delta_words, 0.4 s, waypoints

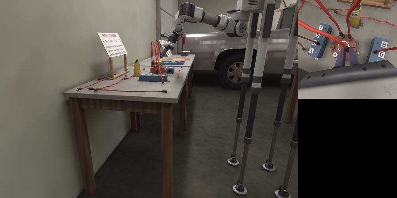R 100 138 1551, -58 80 -14, -25 -1 97, 14. Base. Camera 1102, -1 31 95, 100 3 0

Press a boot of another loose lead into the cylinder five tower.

R left 27 down 16 away 18 tipnear 1 tipleft 5 close 14 B500500500
